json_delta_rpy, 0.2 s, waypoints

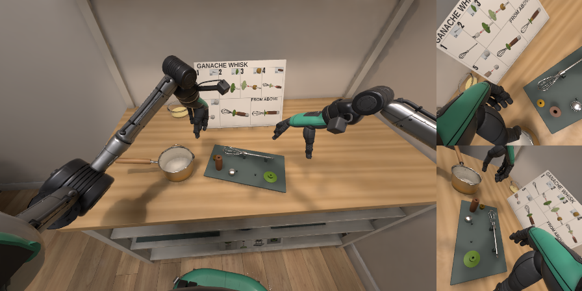R 506 -161 150, -3 2 -100, 64 77 -1, 96, tips 15 -12 123, 21 106 124, 4 106 125, -13 107 122, -28 104 102. L 525 141 159, -26 3 -97, -96 7 26, 45, tips 15 -17 124, 21 -77 126, 4 -77 125, -12 -77 122, -28 -80 109. Base. Head 9 41. Camera 119 13 520, 68 11 -72, 15 -99 -1

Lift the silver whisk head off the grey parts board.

{"right": {"position": {"x": -13.7, "y": -16.3, "z": -2.4}, "rotation": {"roll": 0.5, "pitch": 0.6, "yaw": 7.5}}, "left": {"position": {"x": 19.1, "y": -47.7, "z": -10.2}, "rotation": {"roll": -0.3, "pitch": 2.0, "yaw": -1.0}, "grip": 0.47, "thumb": {"thumb_x": 0.1, "thumb_y": 0.3, "thumb_z": 0.0}, "index": {"index_x": 0.0, "index_y": 0.1, "index_z": 0.0}, "middle": {"middle_x": 0.0, "middle_y": 0.3, "middle_z": 0.0}, "ring": {"ring_x": 0.0, "ring_y": 0.2, "ring_z": 0.0}, "little": {"little_x": 0.0, "little_y": -0.6, "little_z": 0.1}}}
